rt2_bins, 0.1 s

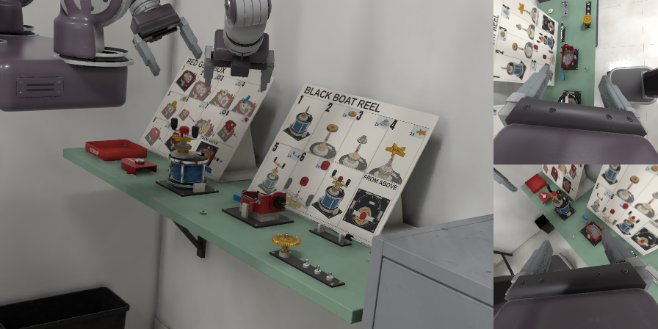R 357 -191 318, 44 62 -65, 82 -57 0, 94. L 390 64 319, 20 -65 -73, -92 13 -36, 94. Base. Camera -536 -1325 511, 62 75 -24, 78 -62 8

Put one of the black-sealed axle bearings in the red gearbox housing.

0 129 127 128 128 128 128 0 129 127 128 128 128 128 0 147 117 127
